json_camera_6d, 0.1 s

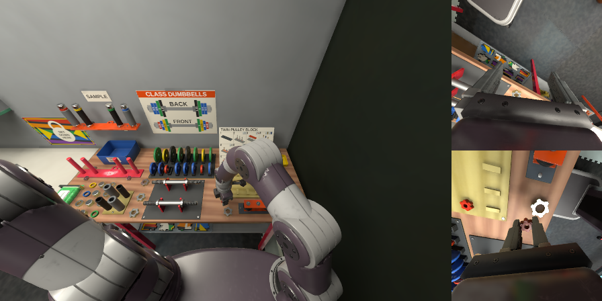R -9 251 757, -1 71 71, 39 65 -65, 24. L -402 352 544, 1 71 70, -91 30 -30, 94. Base. Camera 1535, 0 -71 -70
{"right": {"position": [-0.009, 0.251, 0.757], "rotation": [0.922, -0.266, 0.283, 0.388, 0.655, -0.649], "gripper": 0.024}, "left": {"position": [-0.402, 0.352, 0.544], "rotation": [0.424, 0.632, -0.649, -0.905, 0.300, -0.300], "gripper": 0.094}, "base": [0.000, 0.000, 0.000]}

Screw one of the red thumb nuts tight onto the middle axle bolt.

{"right": {"position": [0.041, 0.242, 0.746], "rotation": [0.922, -0.269, 0.280, 0.388, 0.650, -0.654], "gripper": 0.000}, "left": {"position": [-0.402, 0.351, 0.544], "rotation": [0.424, 0.633, -0.648, -0.905, 0.299, -0.301], "gripper": 0.094}, "base": [0.000, 0.000, 0.000]}
